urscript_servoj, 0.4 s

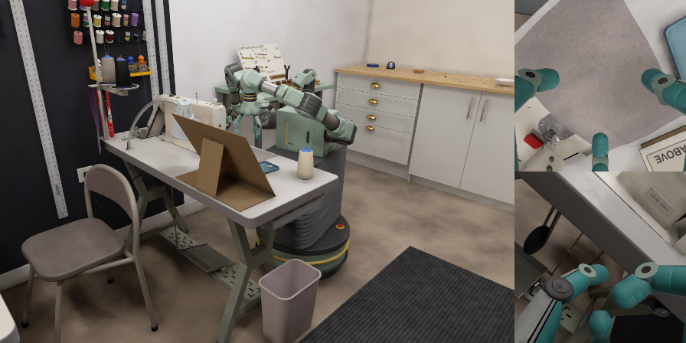R joints 13 134 -127 119 28 112 54, 96 -557 744, 96 2 -30, 5 -99 10, 9, tips 0 0 146, 16 10 109, -16 9 108. L joints 120 -5 -78 77 -109 131 113, 383 -109 877, 0 0 -100, 31 95 0, 85, tips 0 50 146, 43 -25 147, -44 -25 146. Torso joints 20. Base. Camera 1755 817 1384, -77 -50 -39, -55 84 1
servoj([0.2313, 2.3308, -2.2209, 2.0821, 0.4859, 1.9580, 0.9434]) # right
rq_move(239) # right
set_thumb([0.000, 0.000, 0.146]) # right
set_index([0.016, 0.010, 0.109]) # right
set_middle([-0.016, 0.009, 0.108]) # right
servoj([2.1030, -0.0786, -1.3680, 1.3501, -1.9034, 2.2876, 1.9725]) # left
rq_move(103) # left
set_thumb([0.000, 0.050, 0.146]) # left
set_index([0.043, -0.025, 0.147]) # left
set_middle([-0.044, -0.025, 0.146]) # left
set_torso([0.020])
set_base([0.000, 0.000, 0.0000])

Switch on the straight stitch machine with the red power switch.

servoj([0.2855, 2.0738, -2.2900, 1.9646, 0.5470, 2.3947, 0.6973]) # right
set_thumb([0.000, 0.000, 0.147]) # right
set_index([0.016, 0.009, 0.109]) # right
servoj([2.1021, -0.0775, -1.3677, 1.3522, -1.9035, 2.2873, 1.9735]) # left
set_thumb([0.000, 0.051, 0.146]) # left
set_base([0.000, 0.000, 0.0001])
